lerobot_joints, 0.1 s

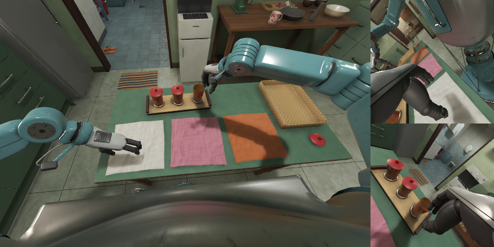R joints 83 44 -83 108 50 -66 53, 541 -151 954, 0 1 -100, 96 28 1, 29, tips 15 24 124, 22 68 125, 4 69 125. L joints 43 74 -56 135 90 -56 -41, 298 200 903, 1 0 -100, 0 100 0, 75, tips 15 -1 124, 21 -91 125, 4 -91 125. Torso joints 308. Base. Camera 135 -7 1347, 51 -5 -86, -10 -100 0
{"right_j1.pos": 82.9, "right_j2.pos": 44.5, "right_j3.pos": -82.9, "right_j4.pos": 108.4, "right_j5.pos": 50.5, "right_j6.pos": -65.8, "right_j7.pos": 53.5, "right_grip.pos": 31, "right_thumb_x.pos": 15.1, "right_thumb_y.pos": 24.4, "right_thumb_z.pos": 124.5, "right_index_x.pos": 21.5, "right_index_y.pos": 68.3, "right_index_z.pos": 124.9, "right_middle_x.pos": 3.5, "right_middle_y.pos": 69.3, "right_middle_z.pos": 125.5, "left_j1.pos": 42.5, "left_j2.pos": 73.7, "left_j3.pos": -55.9, "left_j4.pos": 134.7, "left_j5.pos": 89.8, "left_j6.pos": -55.7, "left_j7.pos": -40.6, "left_grip.pos": 78, "left_thumb_x.pos": 14.8, "left_thumb_y.pos": -1.3, "left_thumb_z.pos": 124.4, "left_index_x.pos": 21.2, "left_index_y.pos": -91.5, "left_index_z.pos": 125.4, "left_middle_x.pos": 3.6, "left_middle_y.pos": -91.5, "left_middle_z.pos": 125.4, "t1.pos": 307.7, "forward.pos": 0.0, "left.pos": 0.0, "turn_left.pos": 0.0}

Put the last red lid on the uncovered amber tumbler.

{"right_j1.pos": 82.4, "right_j2.pos": 52.5, "right_j3.pos": -83.5, "right_j4.pos": 114.4, "right_j5.pos": 50.0, "right_j6.pos": -66.1, "right_j7.pos": 56.1, "right_grip.pos": 31, "right_thumb_x.pos": 15.2, "right_thumb_y.pos": 23.7, "right_thumb_z.pos": 124.5, "right_index_x.pos": 21.5, "right_index_y.pos": 68.3, "right_index_z.pos": 124.9, "right_middle_x.pos": 3.6, "right_middle_y.pos": 69.3, "right_middle_z.pos": 125.4, "left_j1.pos": 42.6, "left_j2.pos": 73.7, "left_j3.pos": -55.9, "left_j4.pos": 134.8, "left_j5.pos": 89.7, "left_j6.pos": -55.8, "left_j7.pos": -40.5, "left_grip.pos": 78, "left_thumb_x.pos": 14.8, "left_thumb_y.pos": -1.4, "left_thumb_z.pos": 124.4, "left_index_x.pos": 21.2, "left_index_y.pos": -90.8, "left_index_z.pos": 125.4, "left_middle_x.pos": 3.6, "left_middle_y.pos": -91.7, "left_middle_z.pos": 125.4, "t1.pos": 307.6, "forward.pos": 0.0, "left.pos": -0.2, "turn_left.pos": 0.0}
